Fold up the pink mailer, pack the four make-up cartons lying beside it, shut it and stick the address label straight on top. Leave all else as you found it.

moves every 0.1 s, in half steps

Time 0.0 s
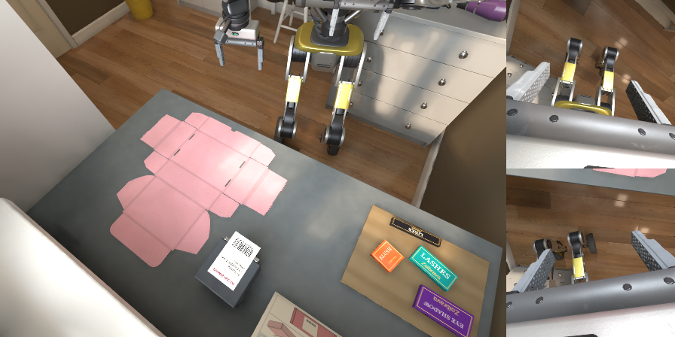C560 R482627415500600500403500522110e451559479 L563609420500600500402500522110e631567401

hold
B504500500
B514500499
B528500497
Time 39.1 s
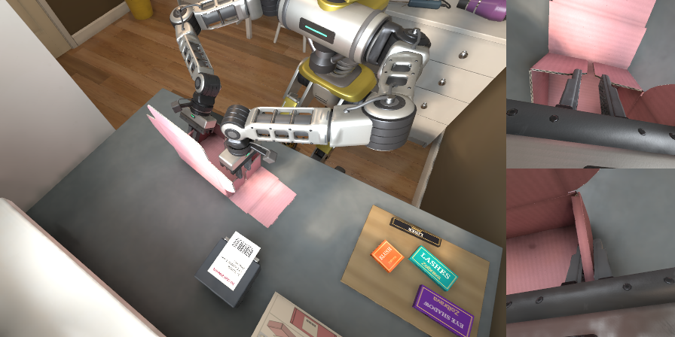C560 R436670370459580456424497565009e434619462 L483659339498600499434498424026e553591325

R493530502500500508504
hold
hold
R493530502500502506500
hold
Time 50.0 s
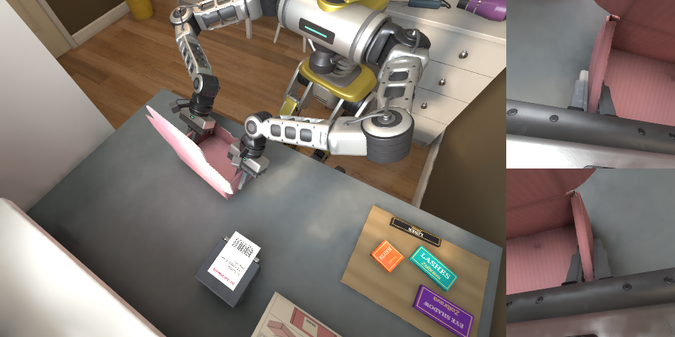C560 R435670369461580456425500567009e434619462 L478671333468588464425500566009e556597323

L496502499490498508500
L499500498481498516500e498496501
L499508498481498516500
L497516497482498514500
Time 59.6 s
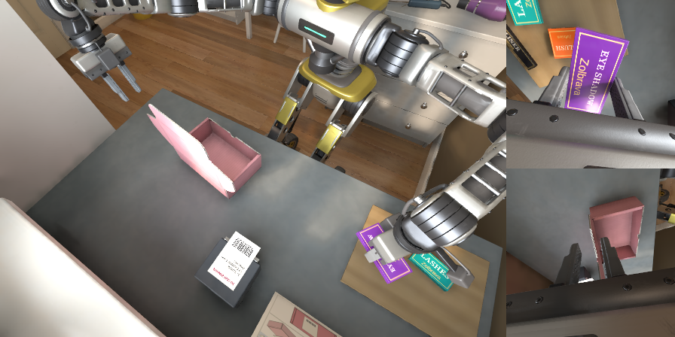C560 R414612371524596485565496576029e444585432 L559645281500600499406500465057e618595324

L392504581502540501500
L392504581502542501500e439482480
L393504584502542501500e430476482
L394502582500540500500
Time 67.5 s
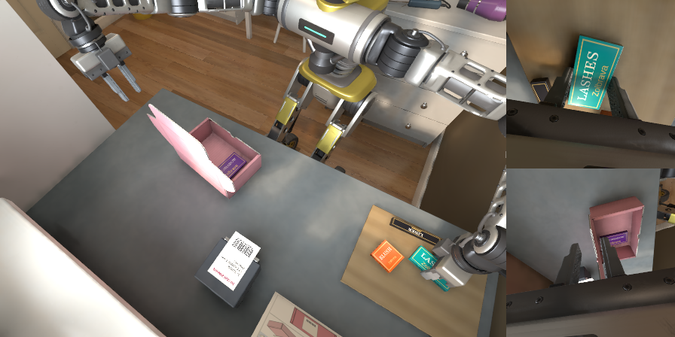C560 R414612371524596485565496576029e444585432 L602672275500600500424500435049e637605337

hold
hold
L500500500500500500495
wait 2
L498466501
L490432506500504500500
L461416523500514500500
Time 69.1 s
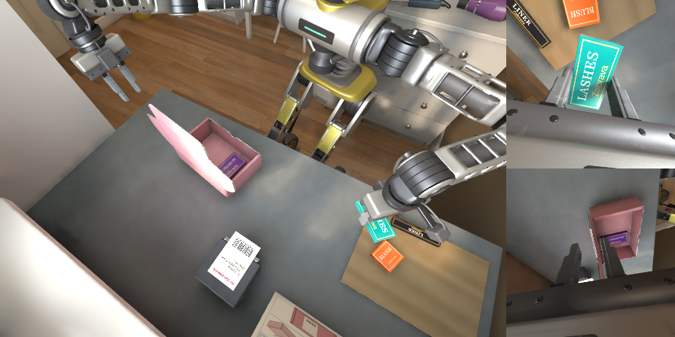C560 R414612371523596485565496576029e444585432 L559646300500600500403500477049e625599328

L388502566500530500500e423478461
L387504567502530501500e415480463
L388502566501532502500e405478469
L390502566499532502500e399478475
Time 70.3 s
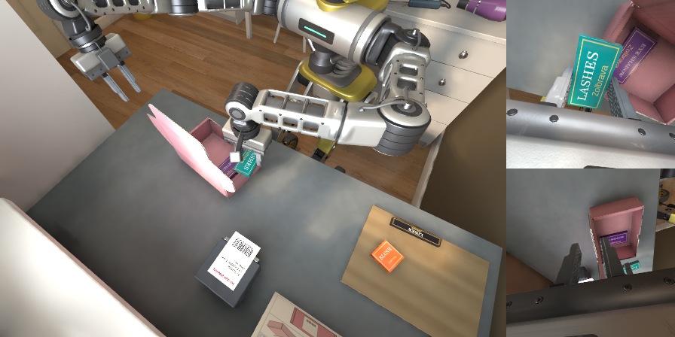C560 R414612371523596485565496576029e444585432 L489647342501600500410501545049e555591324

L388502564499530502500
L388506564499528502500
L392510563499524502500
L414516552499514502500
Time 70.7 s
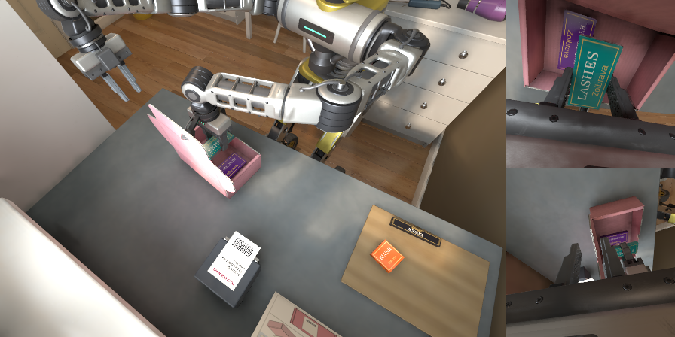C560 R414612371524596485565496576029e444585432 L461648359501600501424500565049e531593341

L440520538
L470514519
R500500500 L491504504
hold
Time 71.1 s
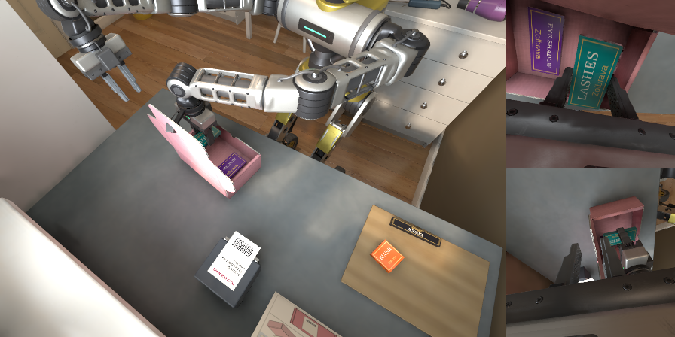C560 R414612371524596485565496576029e444585432 L453651364500600500425500566049e524596350

hold
hold
hold
L499522498
L499546496
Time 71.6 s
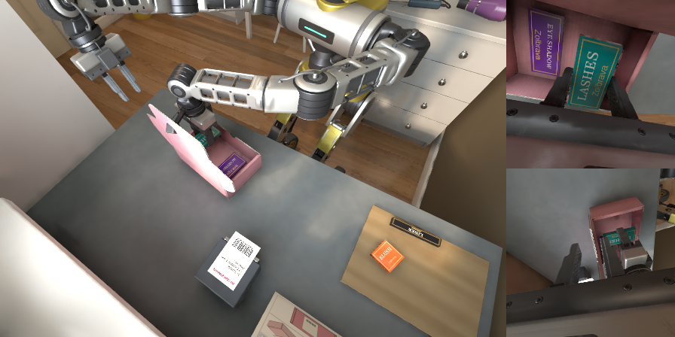C560 R414612371524596485565496576029e444585432 L453653364500600500425500566049e524597350

L499564498
L500570500
L500564500
L500552500
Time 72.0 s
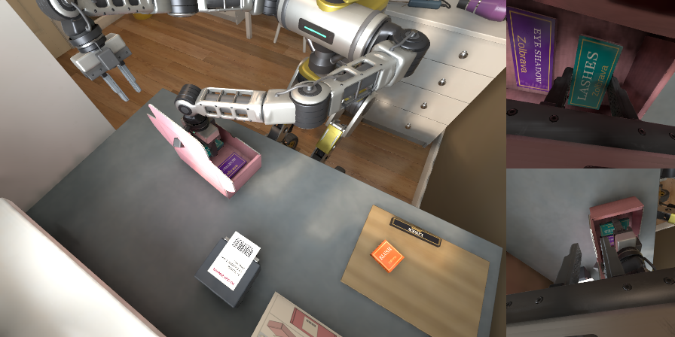C560 R414612371524596485565496576029e444585432 L453667364500600500425500566049e524604350

L500538500
L500526500498500499513
L500514500
hold
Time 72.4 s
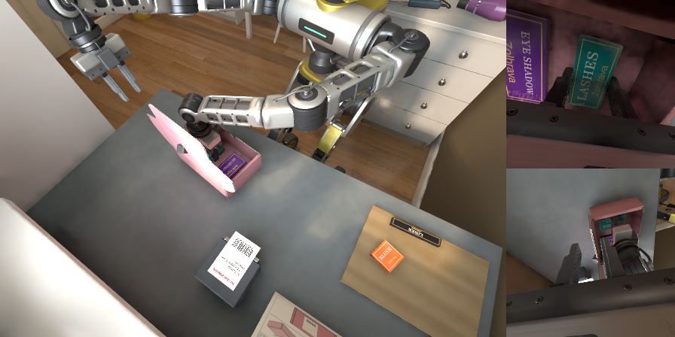C560 R414612371524596485565496576029e444585432 L453673364500600499425500566049e523607351

hold
hold
hold
hold
hold
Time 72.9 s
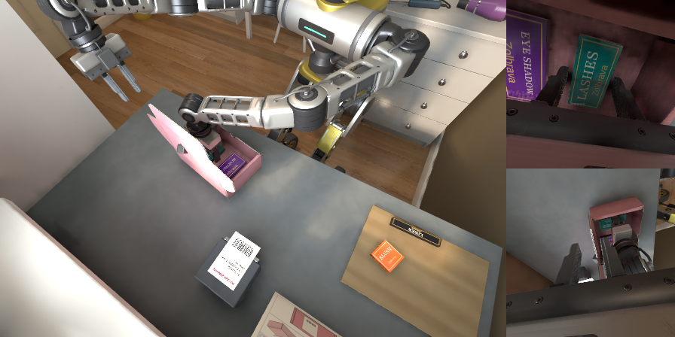C560 R414612371524596485565496576029e444585432 L453673364500600500425500566062e523607351

L501466498
L502428499
L505398495
L515386490502498501516
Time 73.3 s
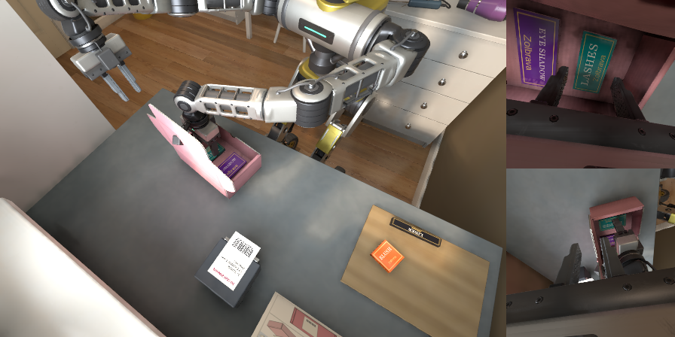C560 R414612371524596485565496576029e444585432 L454659363500600499425500566062e524600349

L543406470500490500500
L573438451500480500500e566454430
L593472436501472498500
L604494428501466498500
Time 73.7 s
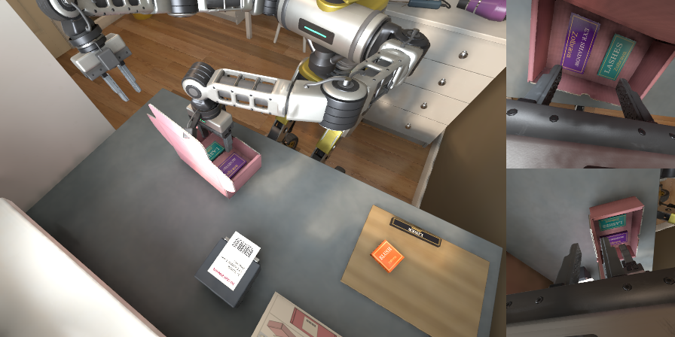C560 R414612371524596485565496576029e444585432 L468644353499600499417500555078e538590336

L608502427502464499500
L610504428502466499500
L612504426501466498500
L612504426501464498500
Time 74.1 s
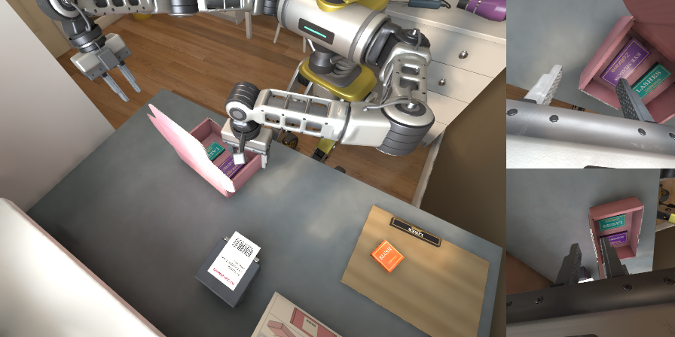C560 R414612371524596485565496576029e444585432 L491644338499600500405499532078e562590322

L611504426501464498500e617500473
L611504426501464498500
L610504428501466498500
L610504428501466498500
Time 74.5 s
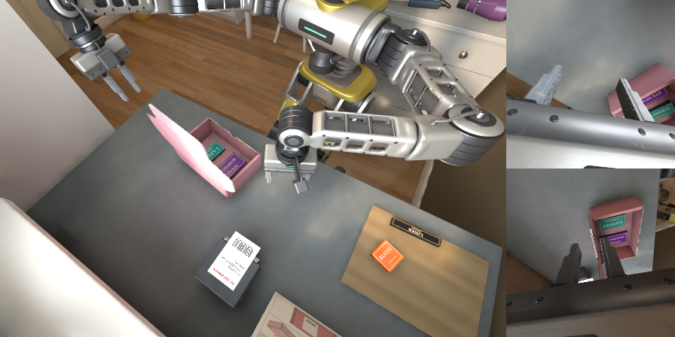C560 R414612371524596485565496576029e444585432 L515645322499600500400499506078e588591317

L608502427501466498500
L608502427500466500500
L608502427498464499500
L608504427499464498500e584510528
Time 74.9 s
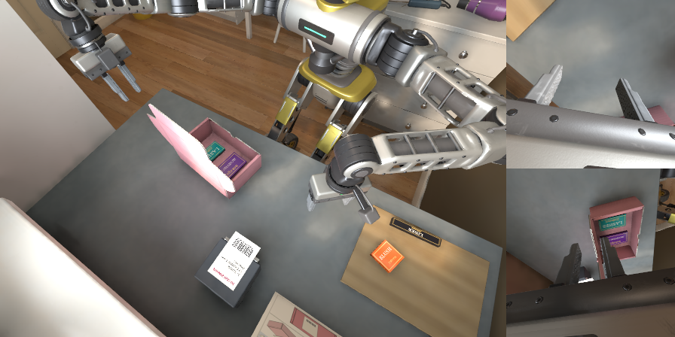C560 R414612371524596485565496576029e444585432 L539645305499600500402499479078e610596321

L608512429501466498500
L605524430500466500500
L600544433501464498500
L591558437501466498500
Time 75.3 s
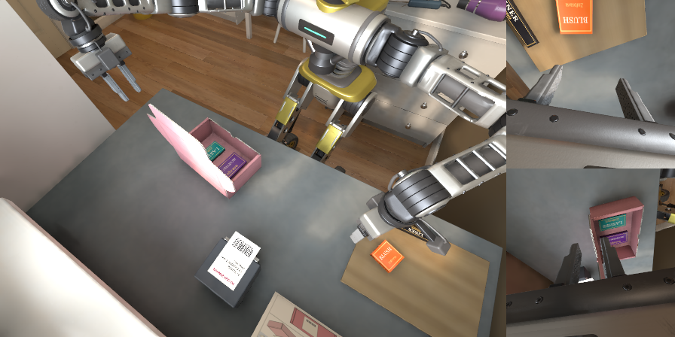C560 R414612371524596485565496576029e444585432 L562651290499600500411500454078e624600327

L576556448498472499500
L558544461498478499500
L532524480500488500500
L510508492500496500500
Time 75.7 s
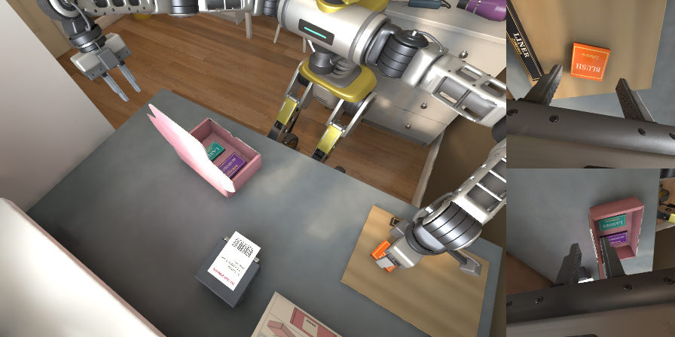C560 R414612371524596485565496576029e444585432 L575660281500600500420500440078e629603330

hold
hold
L498500501
L499504502
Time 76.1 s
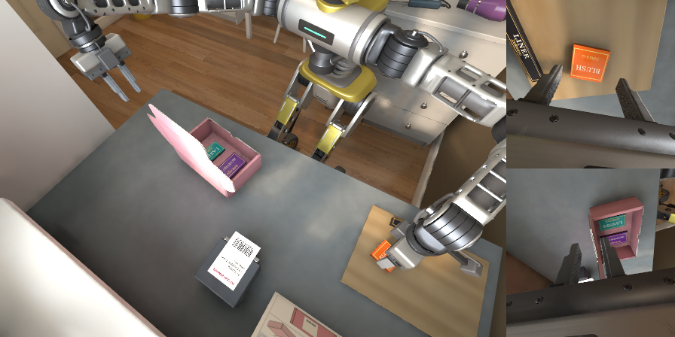C560 R414612371524596485565496576029e444585432 L575660281500600500420500440078e629603330

L502524501500498500500
L506544500500496500500
L504548499
L502542501
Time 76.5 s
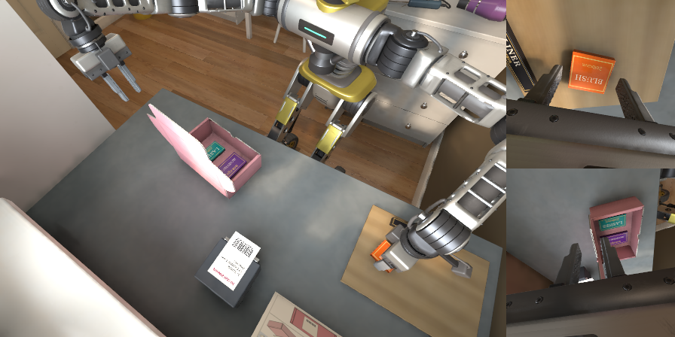C560 R414612371524596485565496576029e444585432 L576669281500600500421500438078e629604330

L500528500
L500514500
hold
L500502500
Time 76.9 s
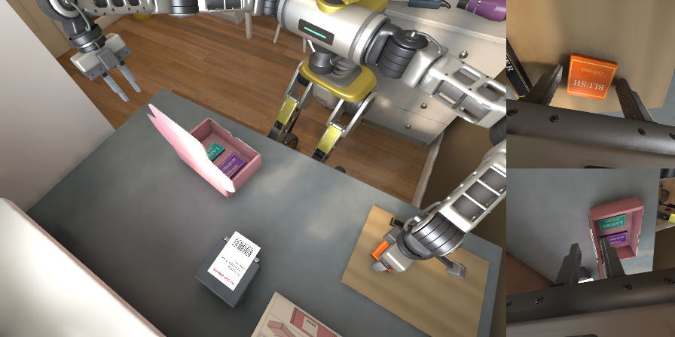C560 R414612371524596485565496576029e444585432 L576672281500600500421500438078e629604330

L500502500500500500474
L500500500
hold
hold
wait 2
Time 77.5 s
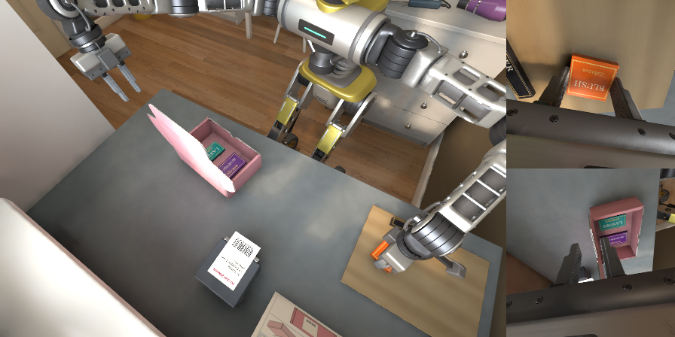C560 R414612371524596485565496576029e444585432 L576672281500600500421500438057e628604330

L498468501
L492434506500502500500
L470412521500516500500
L443406535500532500500e482476491
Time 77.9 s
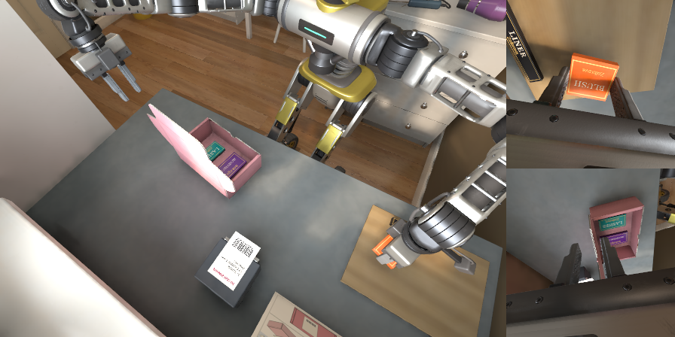C560 R414612371524596485565496576029e444585432 L573660284499600500418499442057e629603330

L423416548501542498500
L411436557501544498500
L401466563500544500500
L396488566502542501500
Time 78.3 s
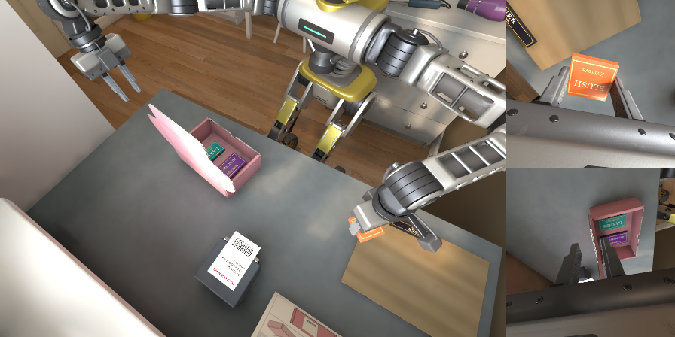C560 R414612371524596485565496576029e444585432 L554646295500600499404500471057e620597325

L393500567502542501500
L391502567499542502500e420478475
L391502567499540502500
L393500569500540500500
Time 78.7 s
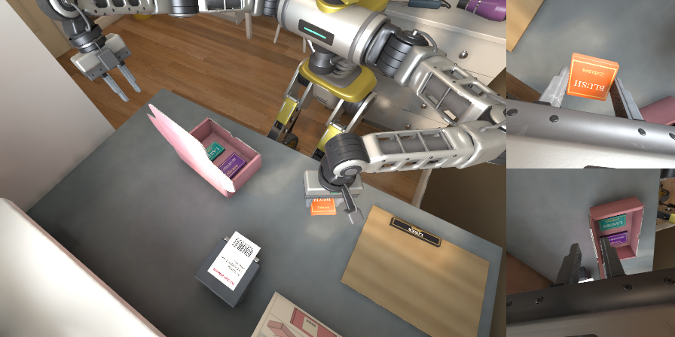C560 R414612371524596485565496576029e444585432 L530646310500600499400500503057e602593319

L393502569500540500500
L391504567502540501500
L391504567501540502500
L393502567499542502500
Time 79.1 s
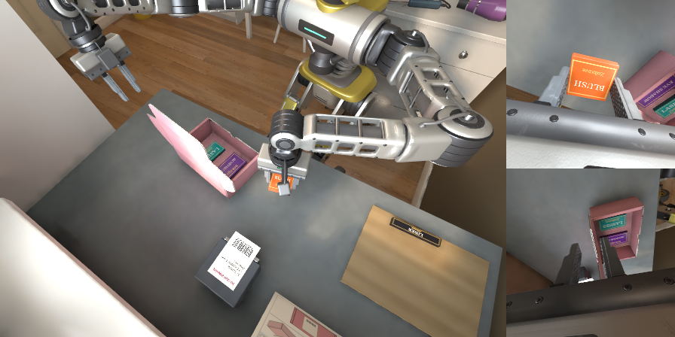C560 R414612371523596485565496576029e444585432 L507647325500600500406500533057e578592318

L393502567499542502500e386494524
L393502567500540500500e390496533
L393506567500536500500e391500544
L398512564499530502500
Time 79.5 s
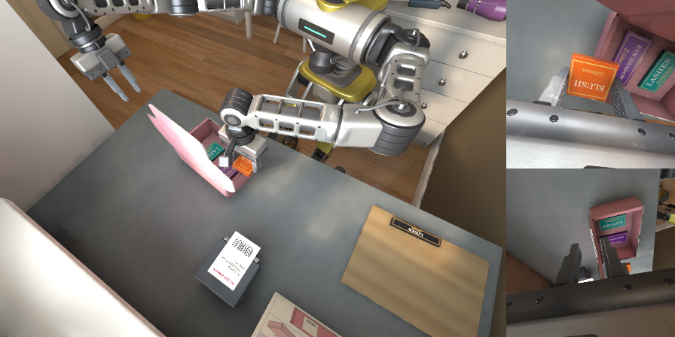C560 R414612371524596485565496576029e444585432 L483647340501600500420501560057e553591325

L418518553499518502500
L442520539
L470512519
L490504506
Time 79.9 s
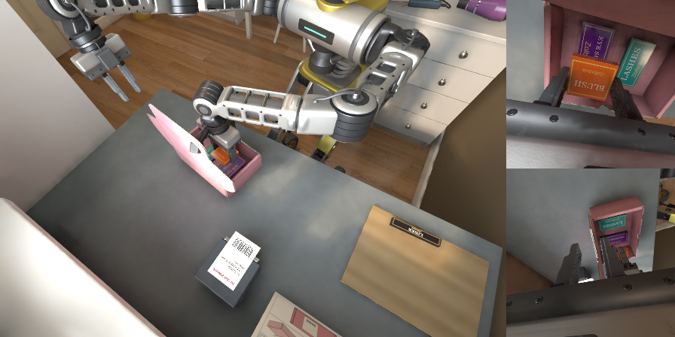C560 R414612371524596485565496576029e444585432 L470651349500600500425500566057e540594333

hold
hold
L501528498
L502556499
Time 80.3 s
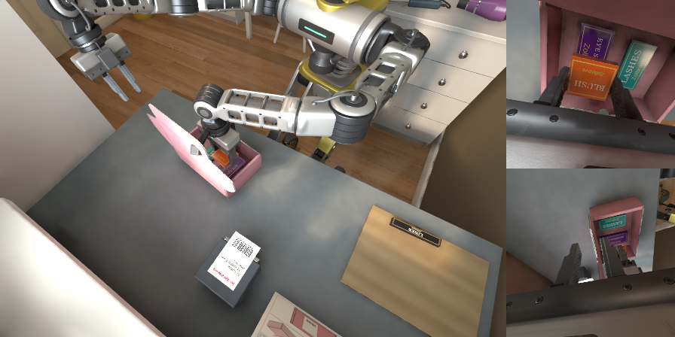C560 R414612371524596485565496576029e444585432 L470655349500600500425500566057e540595333

L502572501
L500568500
L500552500
L500534500500500500513
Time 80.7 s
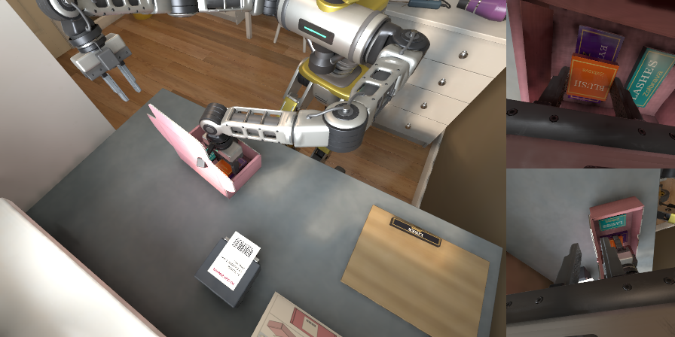C560 R414612371524596485565496576029e444585432 L470668349500600500425500566057e539602333

L500518500
hold
hold
hold
hold
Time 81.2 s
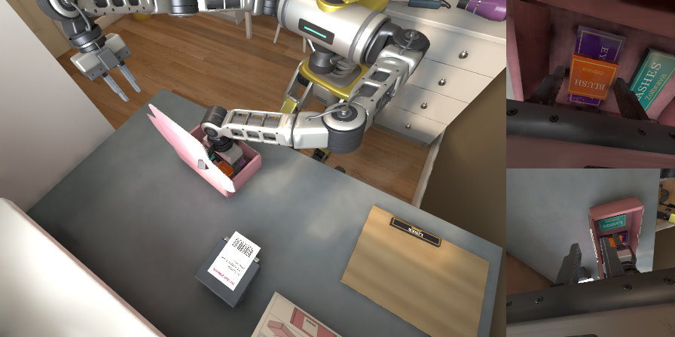C560 R414612371524596485565496576029e444585432 L470670349500600500425500566070e539603333

L498462501
L498424501500500500472
L497394505
L505386503500496500500
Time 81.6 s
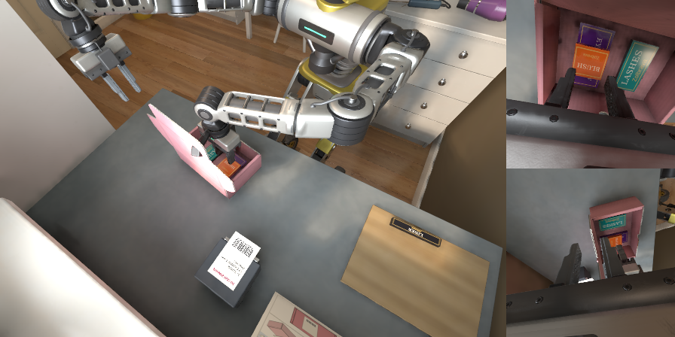C560 R414612371524596485565496576029e444585432 L469652350500600500425500566042e539596333

L550420484500478500500
L599468462500460500500e595468444
L623494448500452500500e620484438
L627502449501452498500e625494448
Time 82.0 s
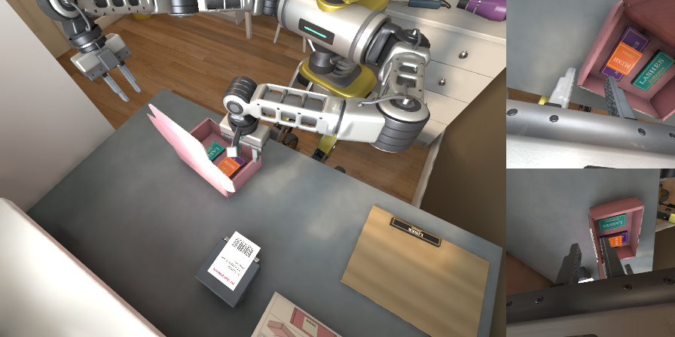C560 R414612371524596485565496576029e444585432 L490644342499600499409500542042e557589324

L629504449502452499500
L629504449502452499500
L630504447501452498500
L628504447501452498500
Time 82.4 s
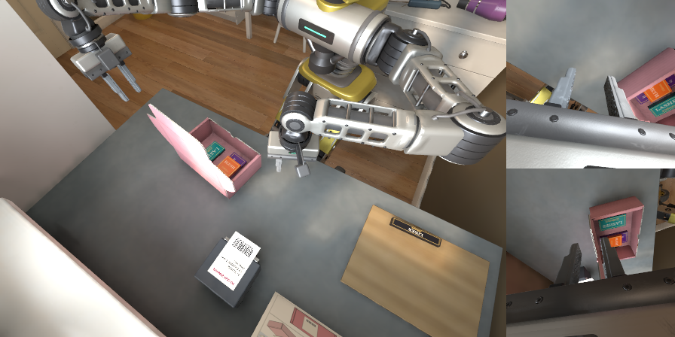C560 R414612371524596485565496576029e444585432 L518644331499600500400499507042e586590318

L627504449501452498500
L629504449501452498500
L629504449501450498500
L628502447501450498500
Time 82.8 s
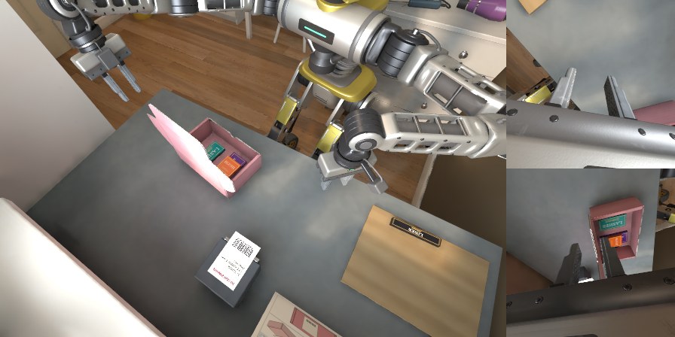C560 R414612371524596485565496576029e444585432 L546645319500600500404499471042e615596322

L628502447501452498500
L629506449500452500500
L627512449500452500500
L625522448501452498500
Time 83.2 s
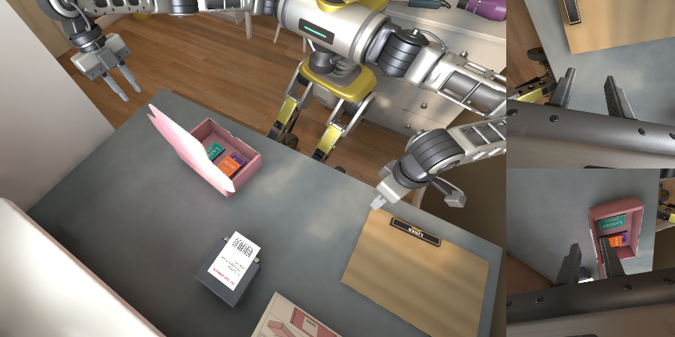C560 R414612371524596485565496576029e444585432 L573646308499600500421499439042e637603336

L620542453501450498500e558532563
L611560457501452498500e545530557
L592562464501460498500e533522546
L569550473499470498500
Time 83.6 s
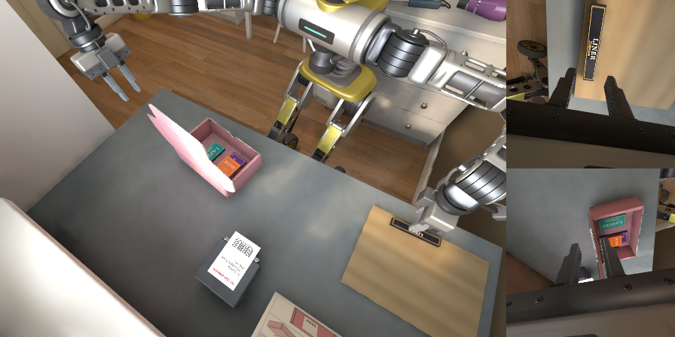C560 R414612371523596485565496576029e444585432 L593656300499600501443500418042e647609348

L539530485499482498500
hold
hold
L500500500
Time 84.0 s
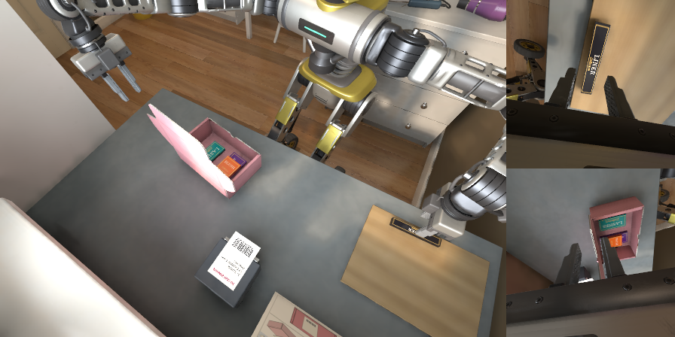C560 R414612371524596485565496576029e444585432 L598660298500600500449500414042e648609350

L501504498
L502524494500498500500
L504544493500494500500
L503548495
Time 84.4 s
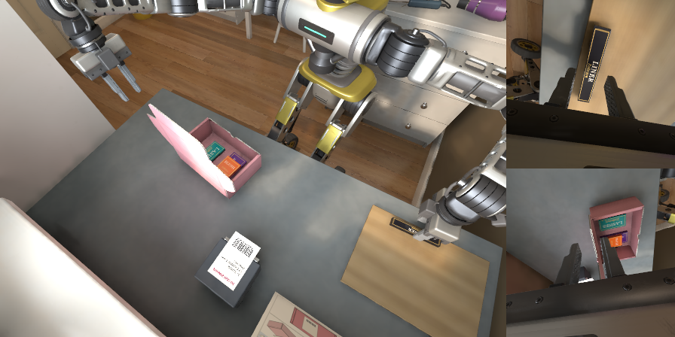C560 R414612371524596485565496576029e444585432 L599667297500600500452500412042e648609350

L502540499
L500528500
L498514499
L500506500
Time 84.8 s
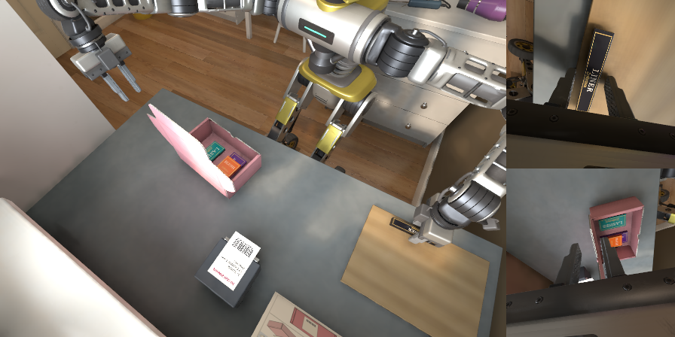C560 R414612371524596485565496576029e444585432 L599672297500600500452500412042e648609349

hold
hold
L500500500500500500474
hold
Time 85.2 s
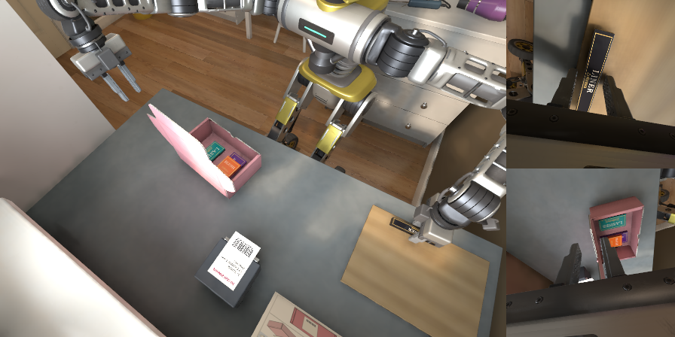C560 R414612371524596485565496576029e444585432 L599672297500600500452500412024e648609349

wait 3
L500500500500500500494
hold
hold
L496466501
L488430505500504500500e501506502
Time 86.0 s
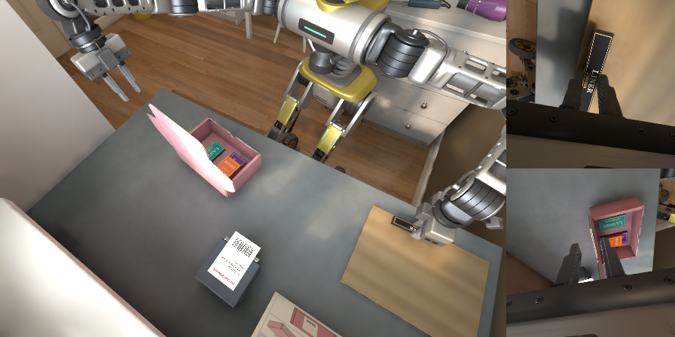C560 R414612371524596485565496576029e444585432 L598667297500600500451500413021e648608349

L459414520500520500500e491504487
L430412531500536500500
L409422540500544500500
L399438548502544501500
